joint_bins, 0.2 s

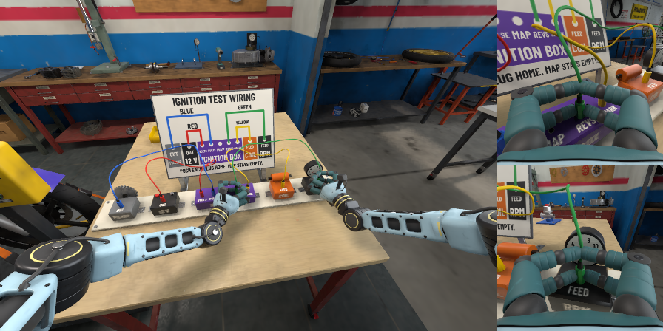R joints 72 61 -120 83 107 46 75, 631 -355 86, 98 18 -3, 18 -98 0, 0, tips 19 -5 108, 19 6 107, -19 11 108, -19 -11 108. L joints 63 17 -107 75 -52 -45 -141, 624 -49 86, 87 -49 -2, -50 -87 -4, 0, tips 19 5 107, 19 -6 108, -19 -11 108, -19 11 107. Torso joints 724. Base. Camera 133 -13 594, 75 -11 -65, -15 -99 0

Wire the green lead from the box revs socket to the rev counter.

129 131 129 133 129 127 125 0 128 128 128 128 128 128 128 128 128 128 128 128 130 130 128 133 131 127 124 0 128 128 128 128 128 128 128 128 128 128 128 128 128 128 128 128
